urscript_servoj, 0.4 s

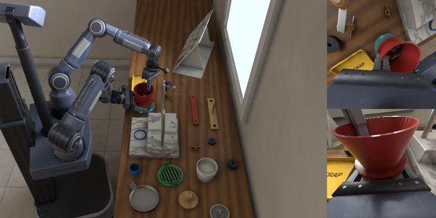R joints -47 70 3 105 -115 74 -27, 493 86 34, 93 -14 -34, -14 -99 0, 99. L joints 4 46 26 73 -29 78 -22, 530 117 112, -15 -13 -98, -75 -63 20, 3. Torso joints 410. Base. Camera 201 -1245 1396, 20 66 -72, 96 -26 3
servoj([-0.8220, 1.2166, 0.0579, 1.8262, -2.0134, 1.2973, -0.4777]) # right
rq_move(25) # right
servoj([0.0703, 0.8034, 0.4617, 1.2810, -0.4993, 1.3656, -0.3861]) # left
rq_move(247) # left
set_torso([0.410])
set_base([0.000, 0.000, 0.0000])

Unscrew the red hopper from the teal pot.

servoj([-0.8220, 1.2192, 0.0574, 1.8231, -2.0105, 1.2984, -0.4779]) # right
rq_move(58) # right
servoj([0.0834, 0.5979, 0.3426, 1.5662, -0.3791, 1.0881, 0.2925]) # left
rq_move(255) # left
